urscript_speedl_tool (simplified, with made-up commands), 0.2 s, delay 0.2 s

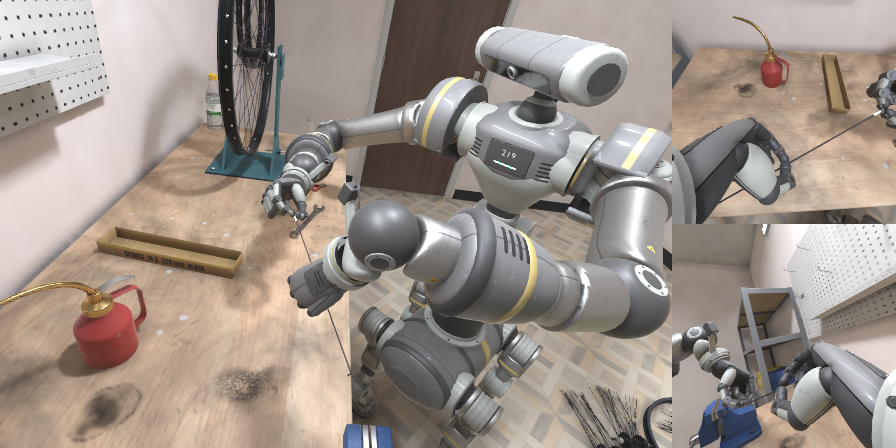R -28 327 511, 37 31 -88, -74 -47 -48, 0, tips 15 31 91, 16 45 92, 5 37 58, -8 35 52, -18 33 47. L 22 368 398, 20 74 64, 86 -45 25, 0, tips 14 -33 91, 16 -43 92, 6 -37 57, -8 -34 51, -18 -34 47. Camera 1413, 7 54 84, 99 -13 0

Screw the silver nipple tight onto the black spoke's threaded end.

right: speedl(in_tool([0.000, 0.000, 0.000, 0.00, 0.00, 0.00]), a=5)
right: rq_move(255)
right: set_thumb([-0.002, -0.015, 0.003])
right: set_index([0.000, 0.012, 0.001])
right: set_middle([0.000, 0.000, 0.000])
right: set_ring([0.000, 0.000, 0.006])
right: set_little([0.000, 0.000, 0.000])
left: speedl(in_tool([0.000, 0.000, 0.000, 0.00, 0.00, 0.00]), a=5)
left: rq_move(255)
left: set_thumb([0.000, 0.000, 0.000])
left: set_index([0.000, 0.000, 0.000])
left: set_middle([0.000, 0.000, 0.000])
left: set_ring([0.000, 0.000, 0.000])
left: set_little([0.000, 0.000, 0.000])
